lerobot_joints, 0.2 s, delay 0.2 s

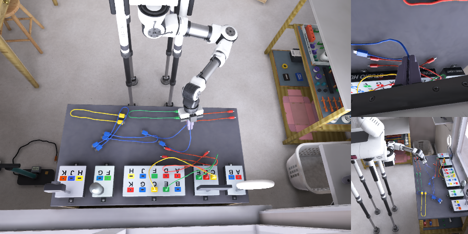R joints -92 81 97 131 -60 -76 -53, 647 168 878, 38 7 -92, -19 98 0, 2. Torso joints 668. Base. Camera 1049 -52 1980, -38 13 -92, 8 99 10
{"j1.pos": -91.9, "j2.pos": 81.2, "j3.pos": 97.3, "j4.pos": 131.3, "j5.pos": -60.4, "j6.pos": -76.1, "j7.pos": -53.2, "grip.pos": 2, "t1.pos": 667.5, "forward.pos": 0.0, "left.pos": 0.0, "turn_left.pos": 0.0}

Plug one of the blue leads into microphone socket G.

{"j1.pos": -97.9, "j2.pos": 78.9, "j3.pos": 104.1, "j4.pos": 125.2, "j5.pos": -57.7, "j6.pos": -67.5, "j7.pos": -41.5, "grip.pos": 0, "t1.pos": 669.0, "forward.pos": 0.0, "left.pos": 0.0, "turn_left.pos": 0.0}
